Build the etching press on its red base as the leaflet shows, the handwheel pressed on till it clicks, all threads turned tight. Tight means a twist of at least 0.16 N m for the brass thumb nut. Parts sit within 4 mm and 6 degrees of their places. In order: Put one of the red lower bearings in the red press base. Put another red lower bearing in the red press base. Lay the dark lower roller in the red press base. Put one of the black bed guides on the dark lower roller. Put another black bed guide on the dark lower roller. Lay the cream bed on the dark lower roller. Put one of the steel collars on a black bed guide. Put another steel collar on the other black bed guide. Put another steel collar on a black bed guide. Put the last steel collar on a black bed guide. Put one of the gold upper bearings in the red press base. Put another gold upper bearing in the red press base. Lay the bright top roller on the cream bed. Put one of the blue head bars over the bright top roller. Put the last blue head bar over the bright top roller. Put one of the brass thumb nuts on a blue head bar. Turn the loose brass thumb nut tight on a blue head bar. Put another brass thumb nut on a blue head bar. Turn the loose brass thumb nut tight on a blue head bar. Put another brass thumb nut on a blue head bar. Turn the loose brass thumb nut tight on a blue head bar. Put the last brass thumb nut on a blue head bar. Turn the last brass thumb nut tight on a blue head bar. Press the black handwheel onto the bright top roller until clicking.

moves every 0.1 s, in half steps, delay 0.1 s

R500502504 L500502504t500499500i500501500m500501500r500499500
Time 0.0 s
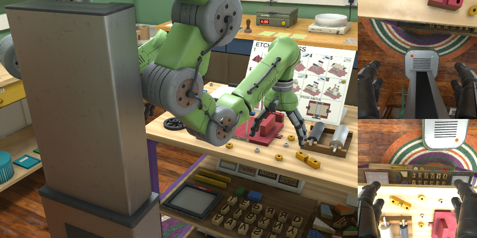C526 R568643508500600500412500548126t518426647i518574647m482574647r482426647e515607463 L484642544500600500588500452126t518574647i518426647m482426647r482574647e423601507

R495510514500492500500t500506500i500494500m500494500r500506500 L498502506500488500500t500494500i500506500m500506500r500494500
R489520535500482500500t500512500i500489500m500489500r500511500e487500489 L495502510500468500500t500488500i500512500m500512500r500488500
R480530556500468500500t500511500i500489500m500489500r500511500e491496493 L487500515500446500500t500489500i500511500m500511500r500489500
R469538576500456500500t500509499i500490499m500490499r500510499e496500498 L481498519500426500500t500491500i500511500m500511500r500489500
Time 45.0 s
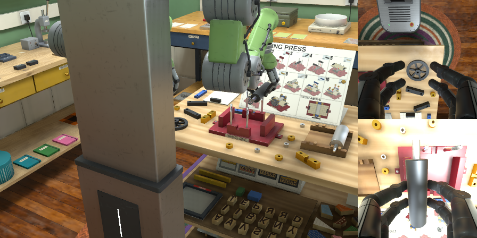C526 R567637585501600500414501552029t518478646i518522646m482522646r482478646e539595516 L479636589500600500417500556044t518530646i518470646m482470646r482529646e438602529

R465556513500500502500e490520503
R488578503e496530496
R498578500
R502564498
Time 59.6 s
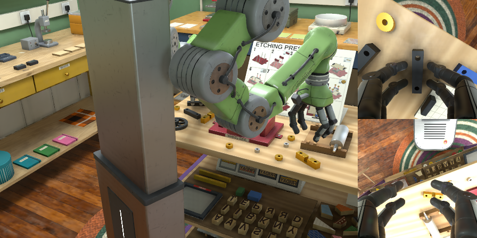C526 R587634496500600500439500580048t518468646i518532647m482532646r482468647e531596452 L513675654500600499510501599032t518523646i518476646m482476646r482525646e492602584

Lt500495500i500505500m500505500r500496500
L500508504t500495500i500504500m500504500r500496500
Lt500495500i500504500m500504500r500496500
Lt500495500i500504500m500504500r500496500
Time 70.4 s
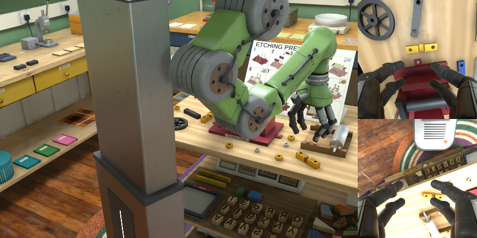C526 R587634495500600500439500580048t518468646i518532647m482532646r482468647e531596452 L525654611500600499571501571046t518531646i518469647m482470646r482532647e486603549

L417552574502514502500
L426558564502514500500
L449558544502510500500
L474554522
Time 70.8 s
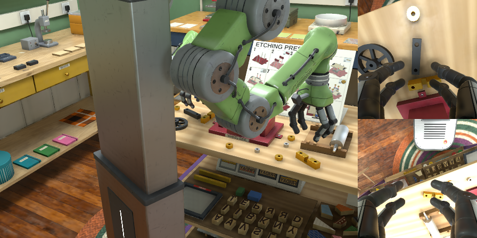C526 R587634496500600500439500580048t518468646i518532647m482532646r482468647e531596452 L509665625500600499577501563046t518531646i518469647m482470646r482531647e484605555

L493538509
hold
L502506504
hold
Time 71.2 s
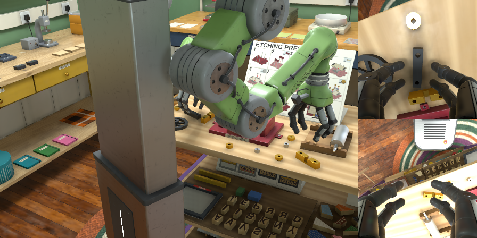C526 R587634496500600500439500580048t518468646i518532647m482532646r482468647e531596452 L507670627500600500578500563046t518531646i518469647m482470646r482531647e484607557

hold
hold
L500506504
L500508504
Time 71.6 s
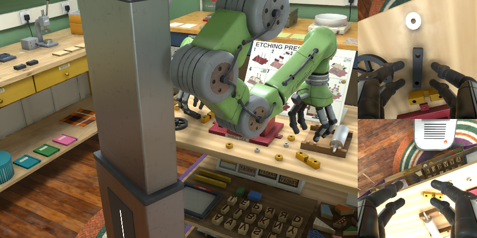C526 R587634496500600500439500580048t518468646i518532647m482532646r482468647e531596452 L507670627500600500578500563046t518531646i518469647m482470646r482531647e484607556

hold
hold
hold
L500510504t500496500i500505500m500504500r500495500
L500516504500502500500
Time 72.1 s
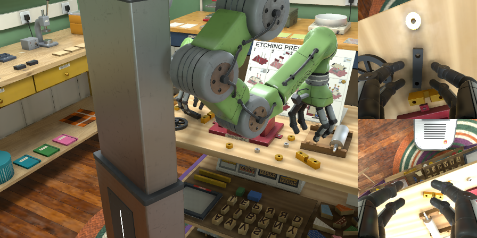C526 R587634496500600500439500580048t518468646i518532647m482532646r482468647e531596452 L507671627500600500578500563046t518531646i518469647m482470646r482531647e484607556

L500524504t500495500i500505500m500504500r500495500
L500526504t500496500i500505500m500504500r500495500
L500522504t500496500i500505500m500504500r500495500
L500516504t500496500i500505500m500504500r500495500
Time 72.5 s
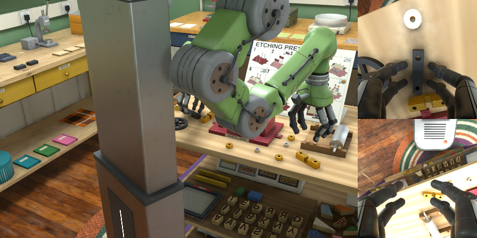C526 R587634496500600500439500580048t518468646i518532647m482532646r482468647e531596452 L506674627500600500578500562035t518526646i518475647m482474646r482526647e484608557

Lt500496500i500505500m500504500r500495500
Lt500496500i500505500m500504500r500495500
Lt500496500i500505500m500504500r500495500
Lt500496500i500505500m500504500r500495500
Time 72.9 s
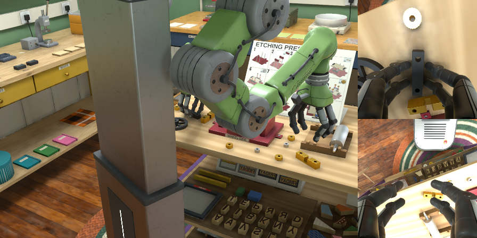C526 R587634496500600500439500580048t518468646i518532647m482532646r482468647e531596452 L506676627500600500578500562024t518520646i518481647m482479646r482520647e484608557

Lt500496500i500505500m500504500r500495500
Lt500496501i500501500m500504501r500495500
Lt500499500i500502499m500501500r500498499
Lt500487494i500521491m500519492r500480491
Lt500475486i500538477m500536479r500464478
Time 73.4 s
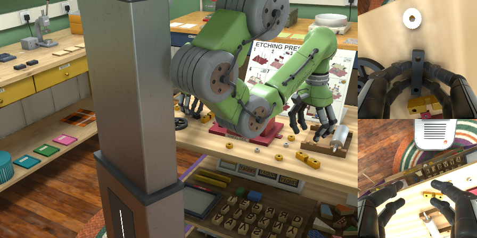C526 R587634496500600500439500580048t518468646i518532647m482532646r482468647e531596452 L506675627500600500578500562017t518517647i518484647m482482647r482515647e484608556

Lt500467479i500547466m500545468r500455467
Lm500544469
Lt501469481r500456469
hold
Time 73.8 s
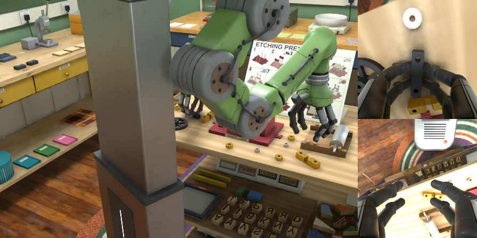C526 R587634496500600500439500580048t518468646i518532647m482532646r482468647e531596452 L506676627500600500578500562013t518514645i518485646m482484645r482513645e484608556

hold
L502500504
L504492504
L506474504500498500500
L512456501
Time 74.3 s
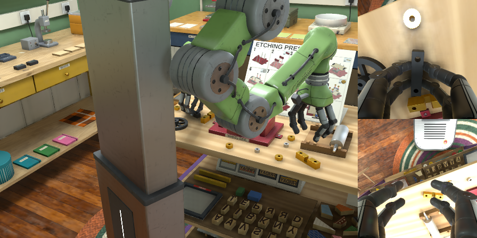C526 R587634496500600500439500580048t518468646i518532647m482532646r482468647e531596452 L507674627500600500578500562013t519514645i518485646m482484645r482513645e484608556

L530440494500496500500
L551434486498492500500
L575434481498488500500
L588440473498486500500
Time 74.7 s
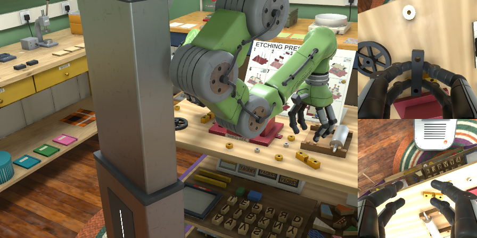C526 R587634496500600500439500580048t518468646i518532647m482532646r482468647e531596452 L515660624500600501575500566013t519514645i518485646m482484645r482513645e485605556

L594444473498484500500
L596446473498484500500
L596444473498486498500
L594446473500486498500
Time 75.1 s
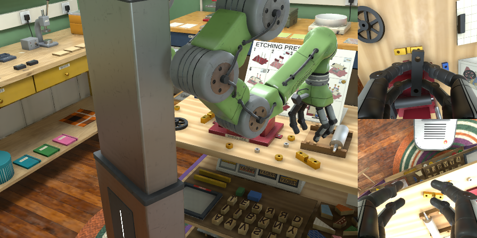C526 R587634496500600500439500580048t518468646i518532647m482532646r482468647e531596452 L535646617499600501567500574013t519514645i518485646m482484645r482513645e491600557

L598456471500484500500
L602468468498484500500
Re492500495 L600484471498484498500e548476502
L592500473498486498500
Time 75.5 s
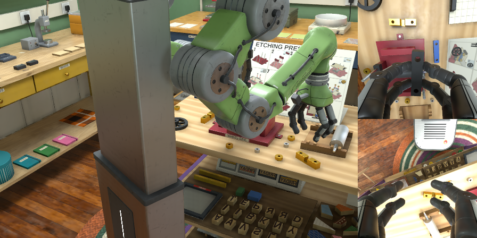C526 R587634496500600500439500580048t518468646i518532647m482532646r482468647e531596452 L556637609499600500558500581013t519514645i518485646m482484645r482513645e502595560

L565518481500490498500
L535528491500494498500
L514522499
hold
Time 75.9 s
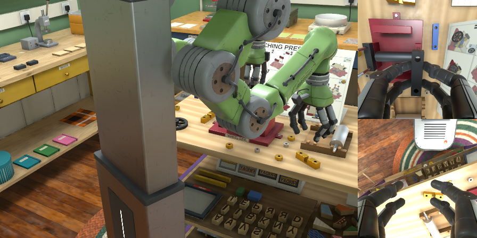C526 R587634496500600500439500580048t518468646i518532647m482532646r482468647e531597452 L568640605500600500553500585013t519514645i518485646m482484645r482513645e509594561

hold
hold
L502506504
L502510506500498500500
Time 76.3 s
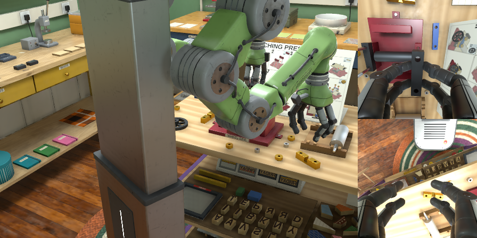C526 R587634496500600500439500580048t518468646i518532647m482532646r482468647e531597452 L568640605500600500553500585013t519514645i518485646m482484645r482513645e509595561

L502514506500496500500
L502516506
L502514506
L500514504
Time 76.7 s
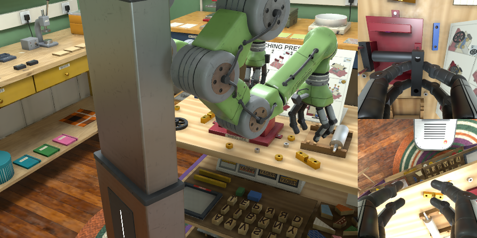C526 R587634496500600500439500580048t518468646i518532647m482532646r482468647e531597452 L568642606500600500551500586013t519514645i518485646m482484645r482513645e509596561

L500516502t499470481i501546466m501544469r501457470
L502516502
L502516504
L502516504
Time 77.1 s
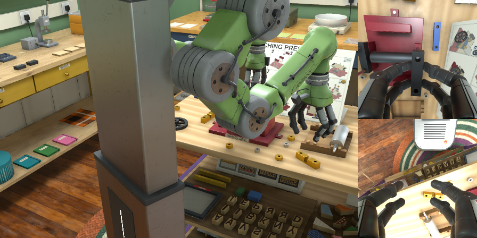C526 R587634496500600500439500580048t518468646i518532647m482532646r482468647e531597452 L568644605500600500551500586013t518514645i518485646m482484645r482513645e509597561

L500516504
L500514504
L500514504
L502516504
